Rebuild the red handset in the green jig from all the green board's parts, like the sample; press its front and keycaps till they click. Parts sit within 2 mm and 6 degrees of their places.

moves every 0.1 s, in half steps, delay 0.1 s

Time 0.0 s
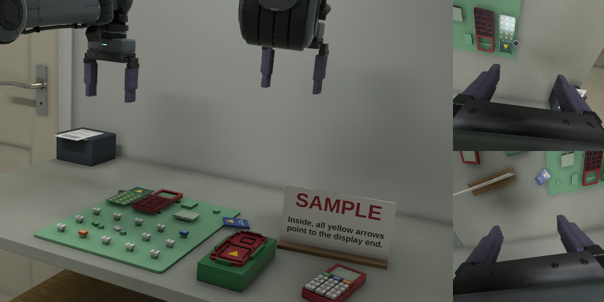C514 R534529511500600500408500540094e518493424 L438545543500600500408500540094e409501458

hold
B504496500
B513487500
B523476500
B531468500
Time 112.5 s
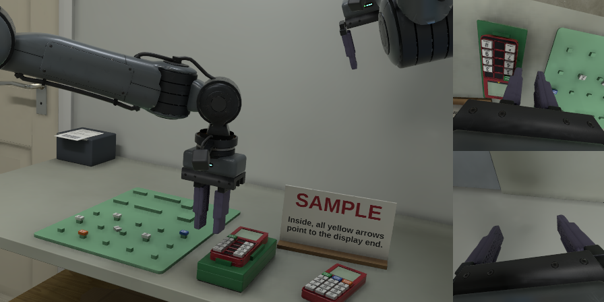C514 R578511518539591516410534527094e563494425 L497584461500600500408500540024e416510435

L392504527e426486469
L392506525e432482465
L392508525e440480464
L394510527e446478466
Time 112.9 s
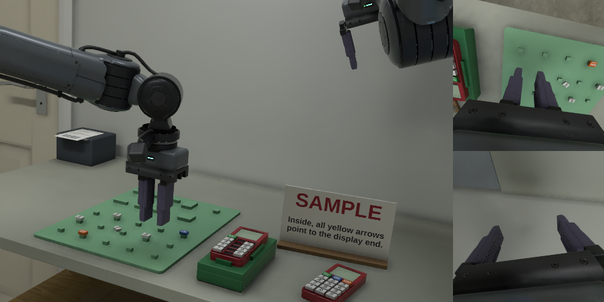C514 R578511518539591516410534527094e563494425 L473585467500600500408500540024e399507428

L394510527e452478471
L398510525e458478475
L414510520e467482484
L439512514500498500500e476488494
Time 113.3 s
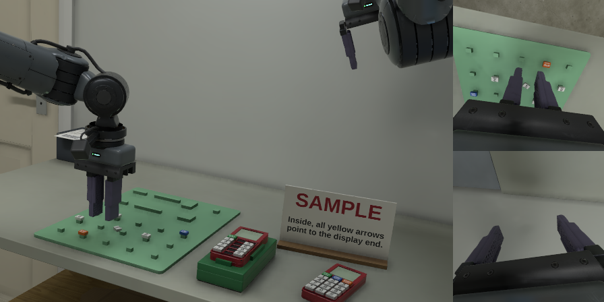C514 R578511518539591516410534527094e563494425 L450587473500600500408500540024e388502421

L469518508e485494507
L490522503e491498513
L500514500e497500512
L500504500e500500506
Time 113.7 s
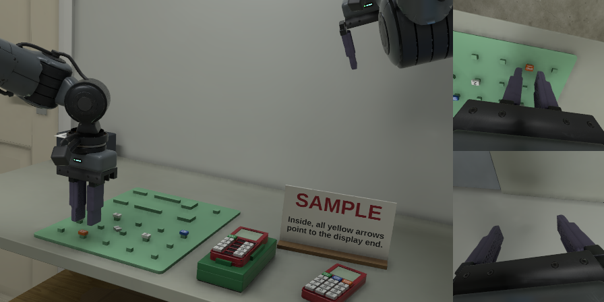C514 R578511518539591516410534527094e563494425 L444591474500600500408500539024e384500422

hold
hold
L500512500500502500500
L500522500
L500520502
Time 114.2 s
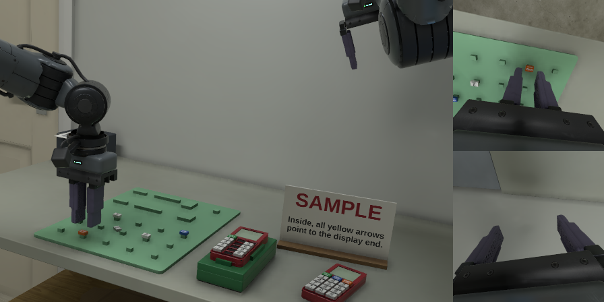C514 R578511518539591516410534527094e563494425 L444592474500600500408500540024e384500423

L500512500
L500506500
hold
hold
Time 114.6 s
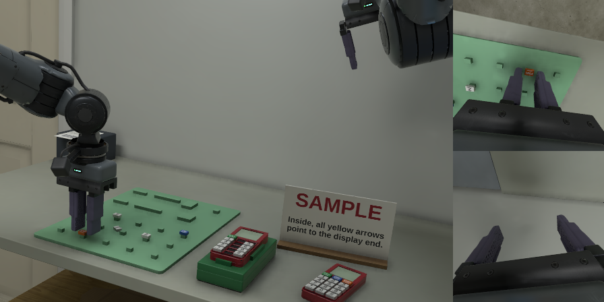C514 R578511518539591516410534527094e563494425 L444595474500600500408500540024e384500425

L500500500500502500485
hold
hold
hold
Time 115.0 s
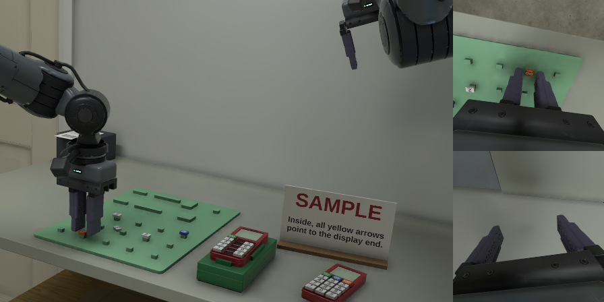C514 R578511518539591516410534527094e563494425 L444595474500600500409500541019e383500425

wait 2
L500498500500500500494
L500486500
L504474498
L524474496
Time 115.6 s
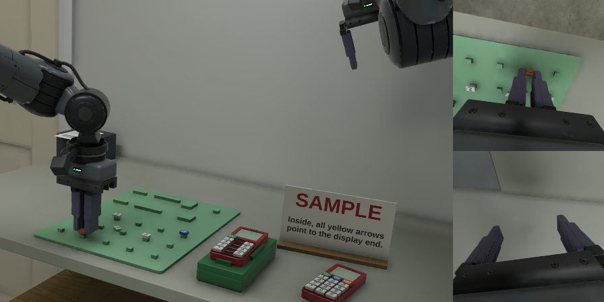C514 R578511518539591516410534527094e563494425 L444594474500600500409500541014e383500424

L549478491
L573478487
L587480482500498500500
L593480482
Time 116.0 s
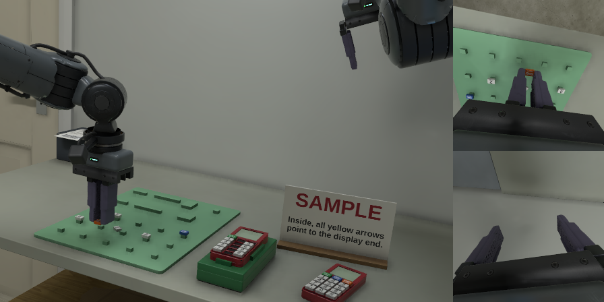C514 R578511518539591516410534527094e563494425 L454589472500600500409500541014e389502423

L593482482
L594486480
L594488480
L595488482
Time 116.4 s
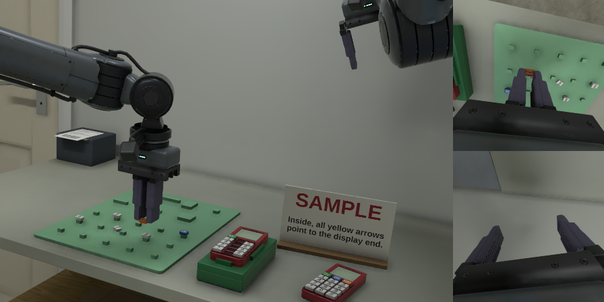C514 R578511518539591516410534527094e563494425 L475585468500600500408500540014e400507427

L595488482
L595490482
L596492480
L596494480
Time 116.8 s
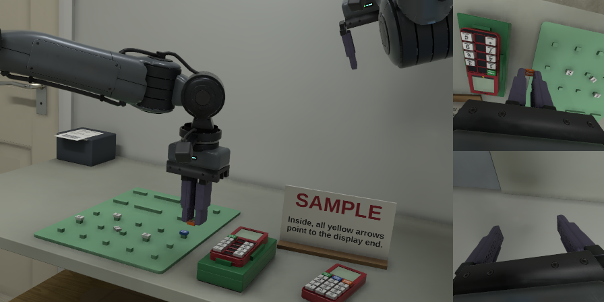C514 R578511518539591516410534527094e563494425 L496582464500600500408500540014e414510434

L591496482
L575498485
L555500490
L526512494
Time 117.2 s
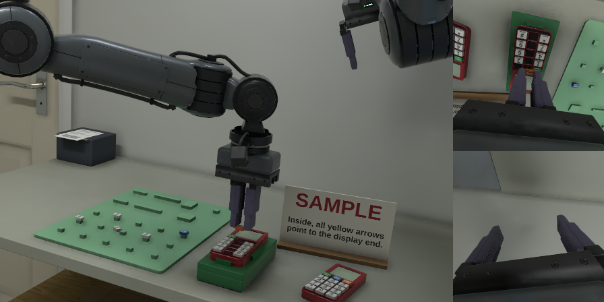C514 R578511518539591516410534527094e563494425 L516582460500600500408500540014e430510439

L508522499
L498518500
hold
hold
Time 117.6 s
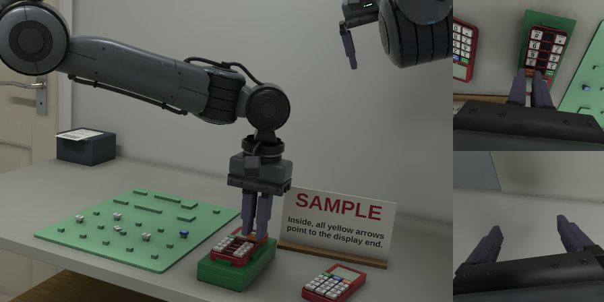C514 R578511518539591516410534527094e563494425 L519585459500600500408500540014e434509440

L500500500
hold
L500506500
L500510500e503498508
L500510500e505498508
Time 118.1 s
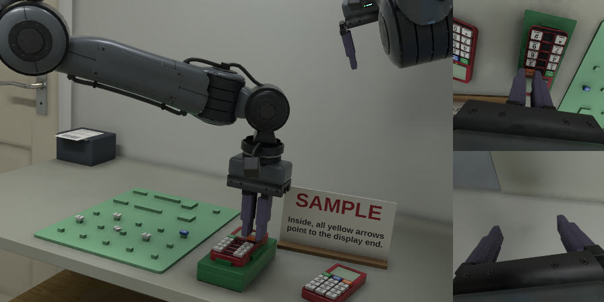C514 R578511518539591516410534527094e563494425 L519585459500600500408500540014e434509440

L500510500e504498504
L500512498498498500500e504500502
L500512500
hold
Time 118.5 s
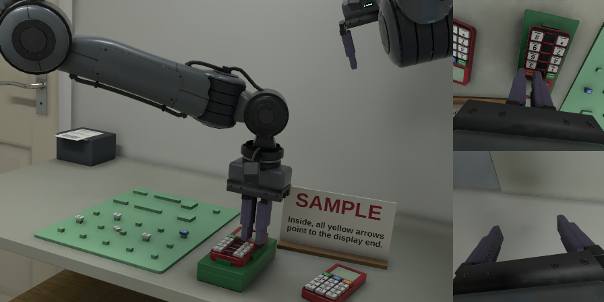C514 R578511518539591516410534527094e563494425 L519587459500600500408500540014e434509441

L500508500
L500504500
L500500500502500500510
L500498500502500500505
hold
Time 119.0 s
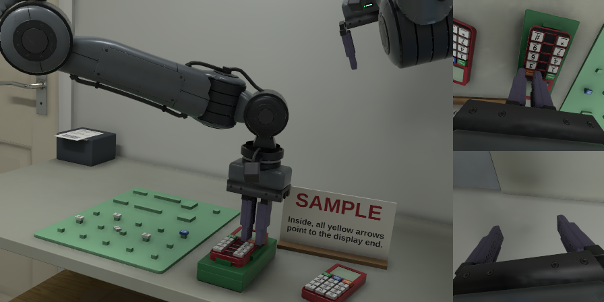C514 R578511518539591516410534527094e563494425 L519587459500600500408500539014e435509441

hold
hold
L500500500
hold
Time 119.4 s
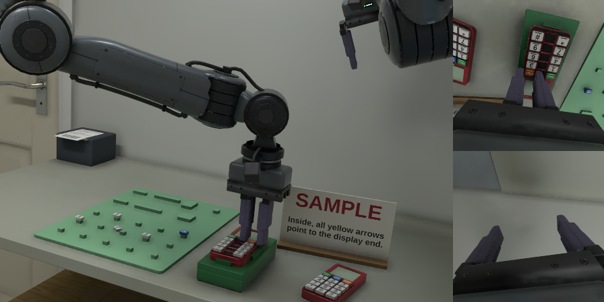C514 R578511518539591516410534527094e563494425 L519587459500600500408500539019e434509442

hold
L500488500
L496478502500500500505
L471484510
L444494520
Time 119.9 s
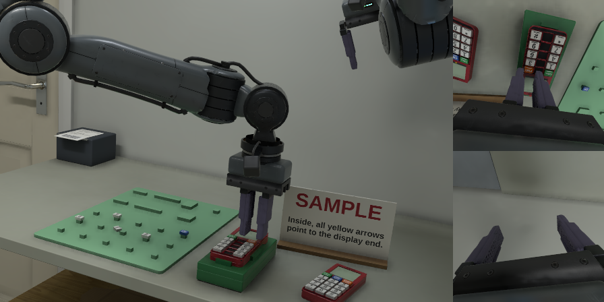C514 R578511518539591516410534527094e563494425 L518584460500600500408500539019e434509441

L420500531
L405502538
L397502541
L397502539
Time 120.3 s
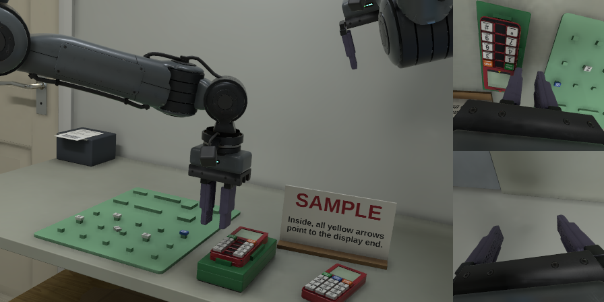C514 R578511518539591516410534527094e563494425 L500584467500600500408500539024e420510437

L399504539
L399506539
L397506539
L397506539e462490471
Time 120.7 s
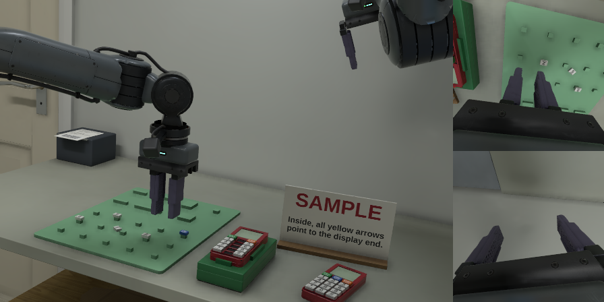C514 R578511518539591516410534527094e563494425 L477585476500600500408500539024e407508430

L397506541e469490478
L399508541e475490480
L399510539e479492485
L401510537e480494493
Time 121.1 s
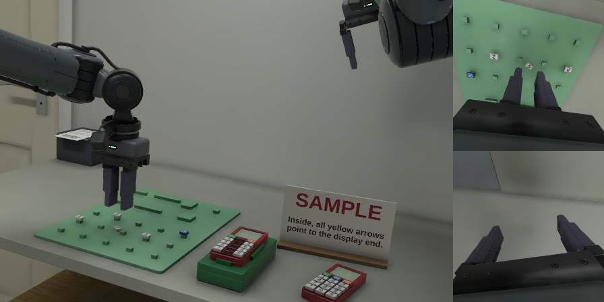C514 R578511518539591516410534527094e563494425 L454586485500600500408500539024e399506424

L420508533e484494501
L442510522e486496505
L471518512e485496511
L490522503e487496513
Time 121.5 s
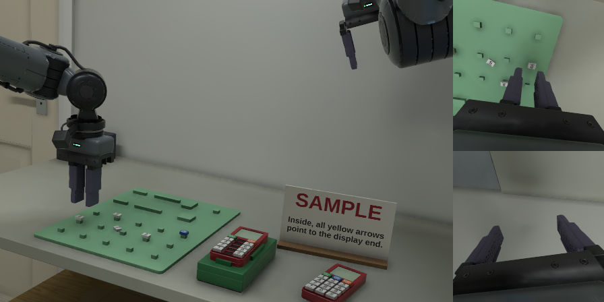C514 R578511518539591516410534527094e563494425 L438589491500600500408500539024e396505423

L500514500e491498509
Le496500504
hold
hold
L502512500
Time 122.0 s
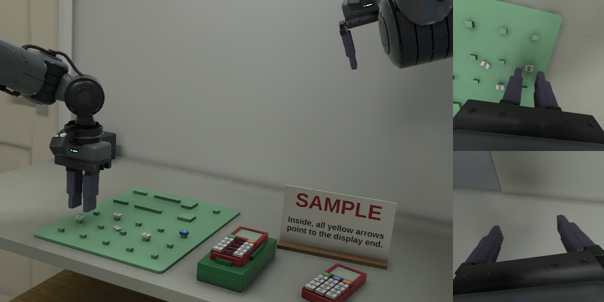C514 R578511518539591516410534527094e563494425 L438591491500600500408500540024e394505425

L500522500
L500518500
L500512500
L500506500
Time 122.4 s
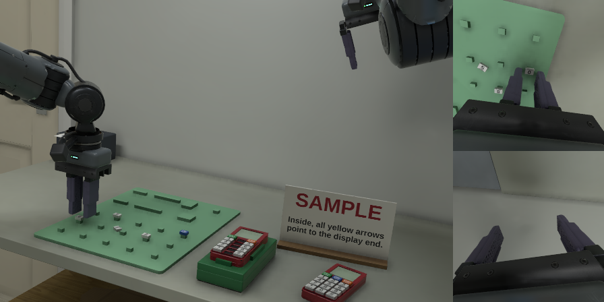C514 R578511518539591516410534527094e563494425 L438594491500600500408500539024e392504427

L500502500
hold
L500500500498500498485
hold
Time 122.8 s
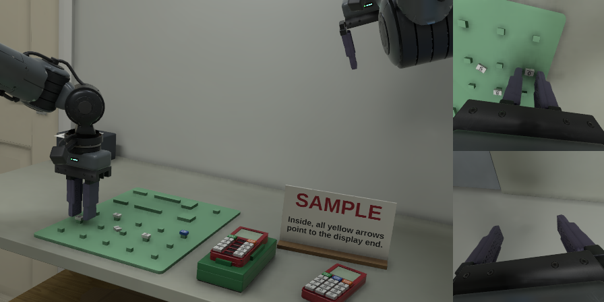C514 R578511518539591516410534527094e563494425 L438595491500600500408500539024e392504427

L500500500500500500500
hold
hold
hold
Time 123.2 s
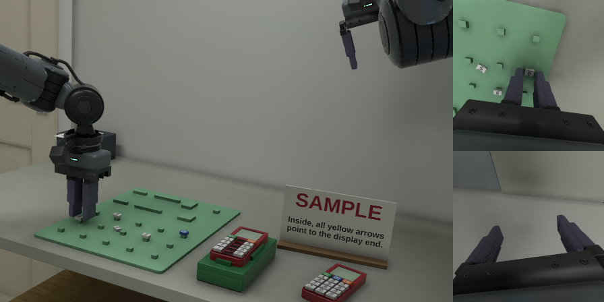C514 R578511518539591516410534527094e563494425 L438595491500600500408500540014e393504427

hold
L500500500500500500494
L500492500
L500480500
L515474493
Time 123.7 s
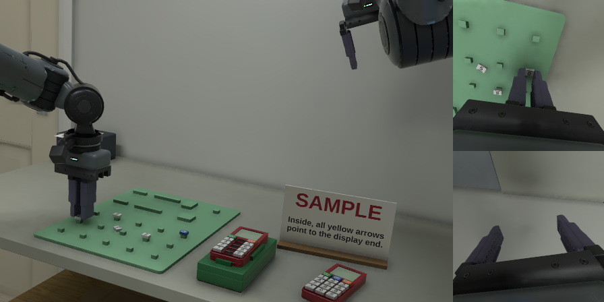C514 R578511518539591516410534527094e563494425 L438595491500600500408500540014e393505427

L536476478
L561478464
L577480455
L586480450
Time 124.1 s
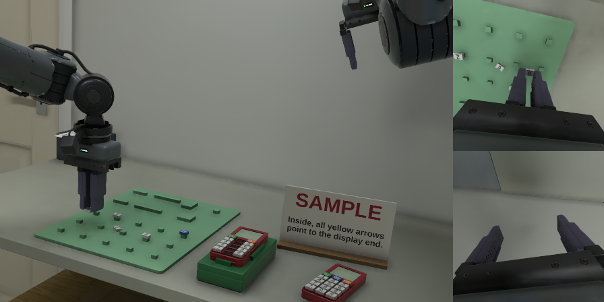C514 R578511518539591516410534527094e563494425 L445589487500600500408500540014e396505423

L590482446
L590484446
L590486446
L590488446
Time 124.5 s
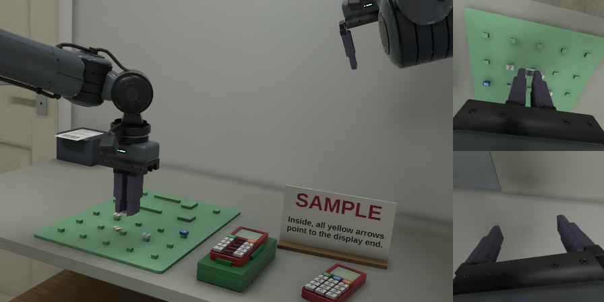C514 R578511518539591516410534527094e563494425 L465585475500600500408500539014e398506423

L592488446
L592490446
L592492446
L590494446
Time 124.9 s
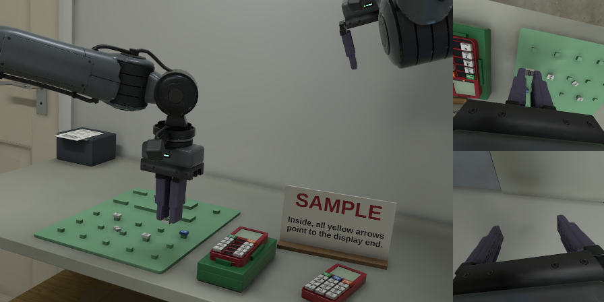C514 R578511518539591516410534527094e563494425 L485582463500600500408500540014e405508429

L592494446
L581496451
L563500462
L538508477
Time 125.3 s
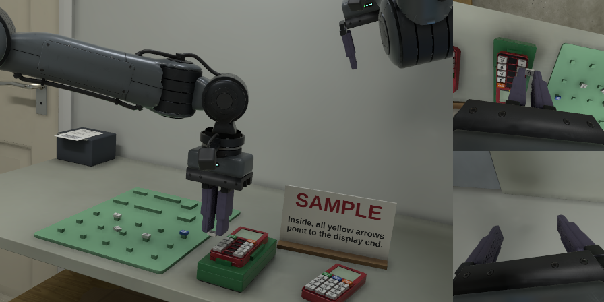C514 R578511518539591516410534527094e563494425 L504581451500600500408500539014e418510434

L515518489
L502520498
hold
hold
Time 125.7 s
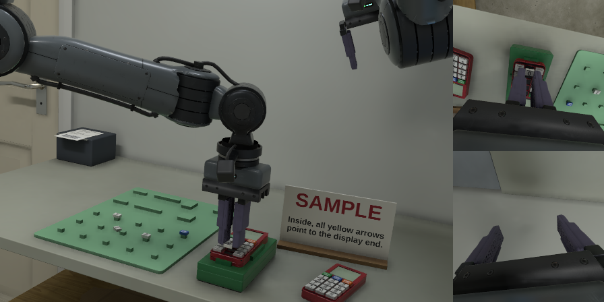C514 R578511518539591516410534527094e563494425 L509585448500600500408500539014e422510436

hold
hold
L500506500
L500510500
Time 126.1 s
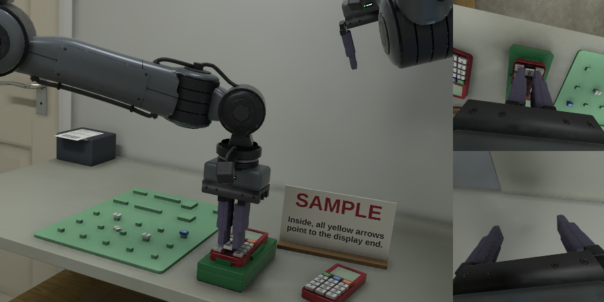C514 R578511518539591516410534527094e563494425 L509585448500600500408500539014e422510436

L500508500
L500504500502500500510
L500502500502500500505
L500500500500500500500
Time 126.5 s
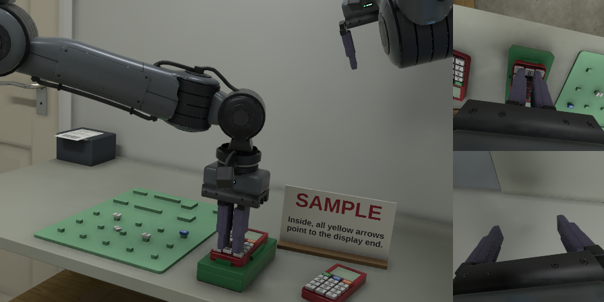C514 R578511518539591516410534527094e563494425 L509586448500600500408500540014e422510436

hold
hold
hold
hold
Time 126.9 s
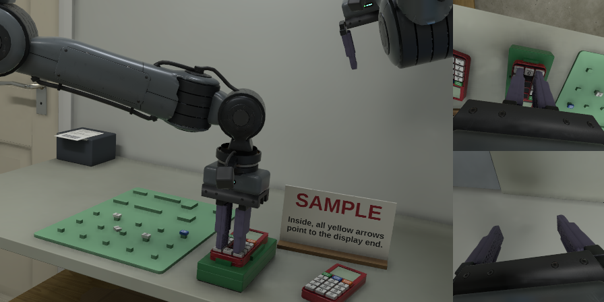C514 R578511518539591516410534527094e563494425 L509586448500600500408500539019e422510436

L500496500
L498494500
L490496505
L481498509
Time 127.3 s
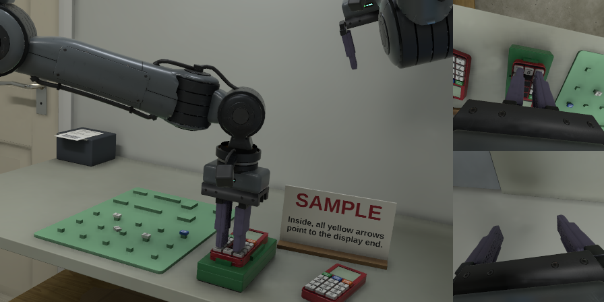C514 R578511518539591516410534527094e563494425 L509586448500600500408500539019e422510436

L484502505
L494508502
L500510502
L500510502e505498510
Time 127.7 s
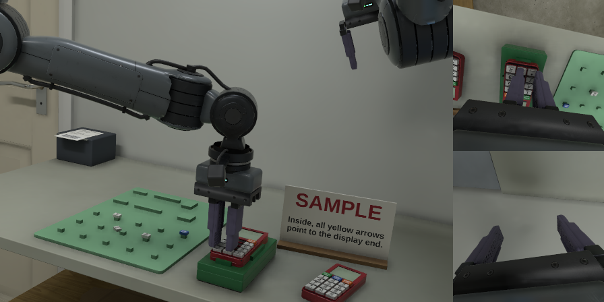C514 R578511518539591516410534527094e563494425 L506586449500600500408500540019e420510436

L500512502
hold
hold
L500494502
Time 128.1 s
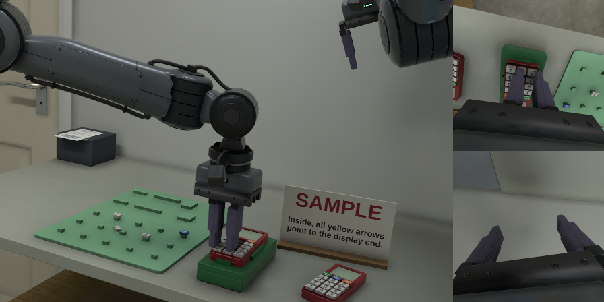C514 R578511518539591516410534527094e563494425 L506586449500600500408500540019e420510437

L498480504500500500505
L481480519
L459490537
L438498556
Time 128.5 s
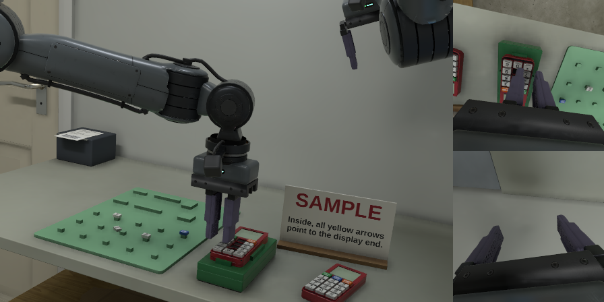C514 R578511518539591516410534527094e563494425 L503583452500600500408500540021e418510435

L429502567
L425504571
L423504571
L423506571
